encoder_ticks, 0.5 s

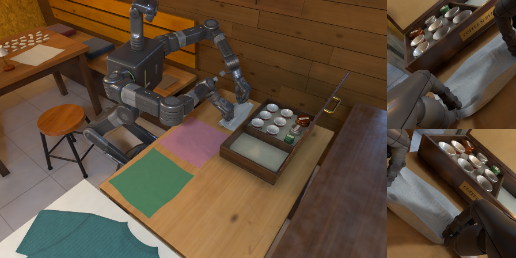R joints 100 17 -101 105 -131 76 -81, 510 33 16, 1 11 -99, 100 0 1, 0, tips 12 40 125, 22 50 126, 1 52 125, -10 41 57, -22 41 52. L joints 108 55 -111 107 72 -41 40, 543 196 16, -3 -9 -100, -92 39 -1, 0, tips 15 -36 125, 24 -48 125, 9 -51 125, -10 -41 59, -21 -40 53. Torso joints 188. Base. Camera 779 -1019 899, -30 68 -67, 92 38 -2
3187,2243,900,3246,563,2909,1124,0,12,40,125,22,50,126,1,52,125,-10,41,57,-22,41,52,3275,2673,783,3262,2864,1583,2507,0,15,-36,125,24,-48,125,9,-51,125,-10,-41,59,-21,-40,53,188,0,0,2048

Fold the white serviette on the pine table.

3196,2246,906,3247,577,2915,1117,0,18,72,110,19,35,119,5,40,118,-11,43,56,-21,41,51,3283,2676,787,3263,2876,1573,2499,0,18,-67,111,19,-34,118,5,-38,117,-11,-42,56,-21,-41,52,188,0,0,2048
